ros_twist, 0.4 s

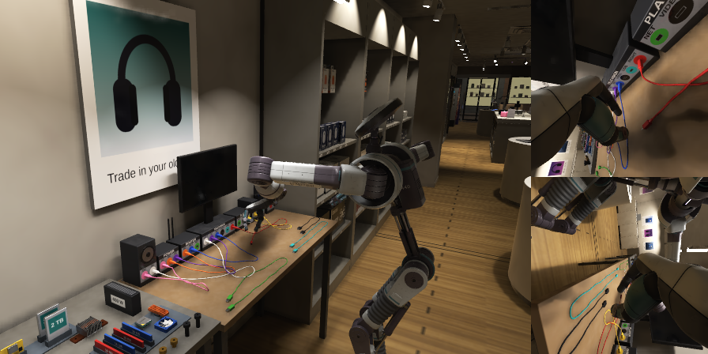R 417 -342 138, 61 44 -66, -50 86 12, 16, tips 21 33 153, 23 84 155, 9 54 92. L 690 169 91, -20 59 -78, -88 -46 -11, 16, tips 22 -32 153, 23 -83 155, 8 -54 92. Base. Camera -318 1760 835, 49 -84 -24, -86 -50 1

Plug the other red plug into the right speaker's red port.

right_twist: {linear: {x: 0.000, y: 0.000, z: 0.000}, angular: {x: 0.00, y: 0.00, z: 0.00}}
right_gripper: {position: 0.016}
right_thumb: {thumb_x: 0.000, thumb_y: 0.000, thumb_z: 0.000}
right_index: {index_x: 0.000, index_y: 0.000, index_z: 0.000}
right_middle: {middle_x: 0.000, middle_y: 0.000, middle_z: 0.000}
left_twist: {linear: {x: -0.001, y: -0.005, z: -0.052}, angular: {x: 0.19, y: 0.08, z: 0.03}}
left_gripper: {position: 0.006}
left_thumb: {thumb_x: 0.000, thumb_y: -0.011, thumb_z: -0.002}
left_index: {index_x: 0.001, index_y: 0.014, index_z: -0.002}
left_middle: {middle_x: 0.000, middle_y: 0.000, middle_z: 0.000}
cmd_vel: {linear: {x: 0.000, y: 0.000}, angular: {z: 0.000}}
